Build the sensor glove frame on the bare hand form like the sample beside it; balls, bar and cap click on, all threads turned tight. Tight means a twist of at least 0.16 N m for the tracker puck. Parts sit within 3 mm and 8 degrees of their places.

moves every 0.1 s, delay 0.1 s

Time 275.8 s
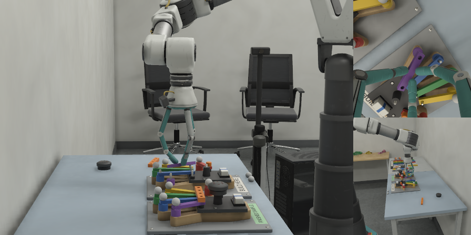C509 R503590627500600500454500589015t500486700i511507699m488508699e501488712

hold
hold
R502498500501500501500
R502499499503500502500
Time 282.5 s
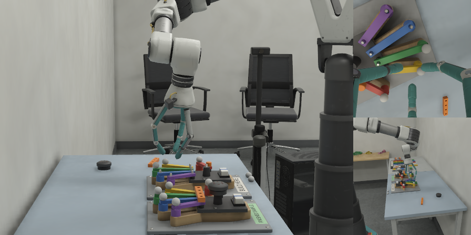C509 R496589652487597520436476573037t500475700i522512700m478513700e499483716

R483498566496481493500
R483498565496481493500
R484498565496481494500
R484498565496481494500
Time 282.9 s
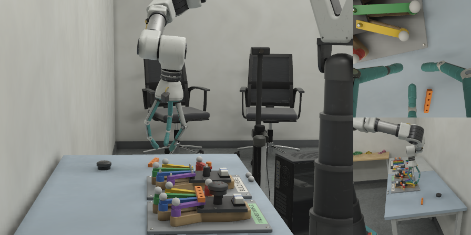C509 R490589674492599513420485558037t500475700i522512700m478513700e496478741

R483499566495481494500
R483499565495481495500
R483503565495481495500
R484508563495482496500
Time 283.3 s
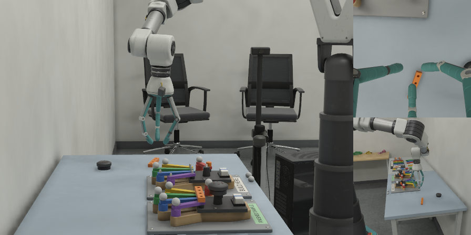C509 R484589695496600506408494539037t500475700i522512700m478513700e500472764

R486518555495484496500
R489526544496487497500
R494528527497491498500
R497525514
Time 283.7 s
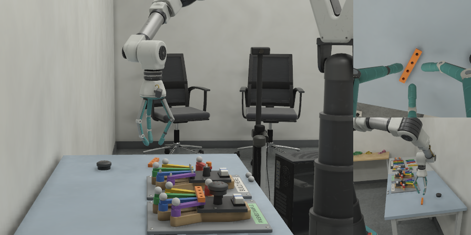C509 R479597713500600500402500521037t500475700i522512700m478513700e505469778

R500515505
R501507501
R502501500
hold
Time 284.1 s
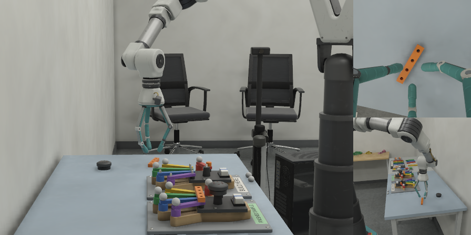C509 R478601715501600500402501520037t500475700i522512700m478513700e505470777

hold
R502505500
R503512500e497504493
R503518500
R502519500500500501500
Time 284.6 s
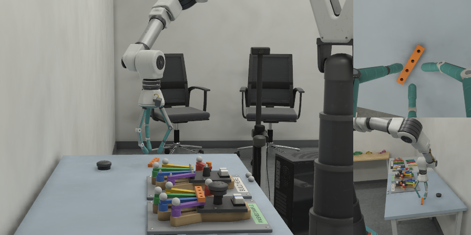C509 R479604715501600500402501520037t500475700i522512700m478513700e504471775

R502518500
R502516500
R502510500
hold
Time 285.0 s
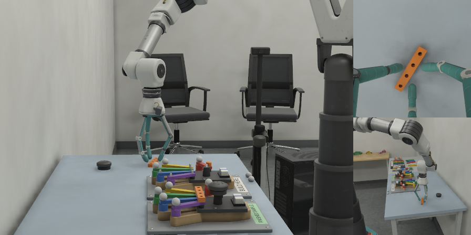C509 R479610715500600500402500520037t500475700i522512700m478513700e504474773

hold
R502499500t500504500i497499500m503498500
Rt500506500i495498500m504497500
Rt500506500m504497500
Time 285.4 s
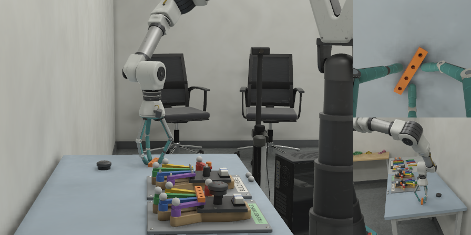C509 R479611715500600500402500520036t500476700i521512700m479513700e504474773

Rt500504500i496497500m505497500
Rt500504499i496497499m504498499
Rt500506498i494496498m506497498
Rm505497498
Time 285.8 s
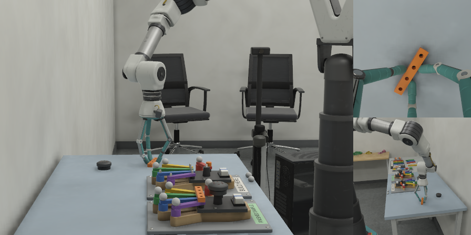C509 R479611715500600500402500520023t500483700i515509699m485509699e504474772

hold
Ri497497499m503496499
hold
hold
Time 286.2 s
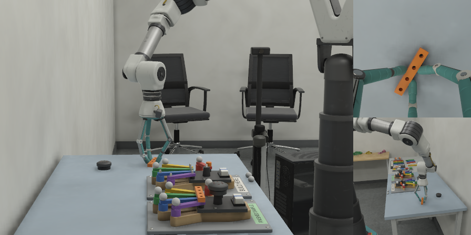C509 R479611715500600500402500520020t500483699i514509699m486509699e504474772

R501490500
R502481499
R503466496
R506456490500499500500
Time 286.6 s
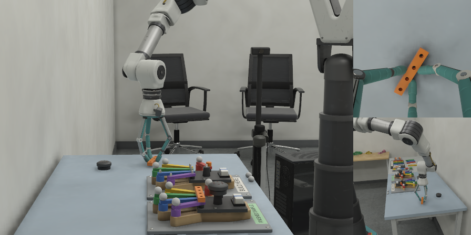C509 R479608715500600500402500520020t500483699i514509699m486509699e504472775

R510450478500498500500
R515451465500496499500
R519460453500495499500
R523471444501494499500
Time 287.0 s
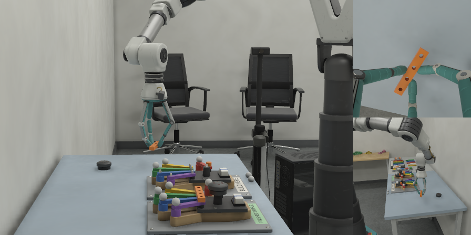C509 R482593707500600499401500517020t500483699i514509699m486509699e504468776

R526483439501494500500i498496499m502496499
R526490437500494500500e484512455
R527495436500494500500
R526497436500494499500
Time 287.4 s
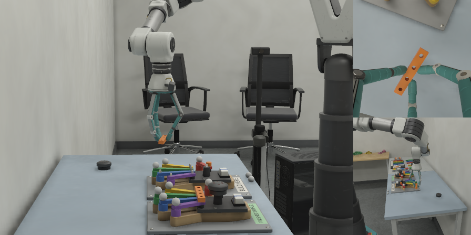C509 R489587690501600500401500511020t500483699i514509699m486509699e500471766

R527498436500494499500
R527498436500494499500
R527499436499494500500
R527499437499493500500
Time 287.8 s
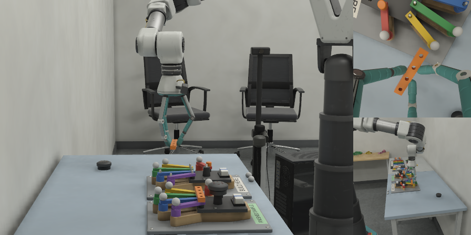C509 R499587665502600500400502503020t500483699i514509699m486508699e496477743

R525500440499494500500
R523501446499494500500
R518503458
R513504470499497500500
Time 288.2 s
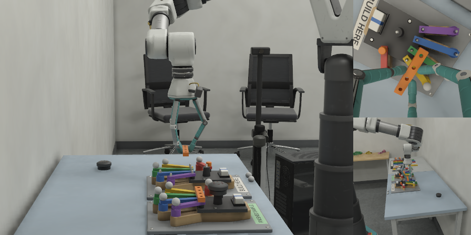C509 R506587648502600500400502497020t500483699i514509699m486508699e496480729

R508503484t500505499i499496500m501496500
hold
hold
hold
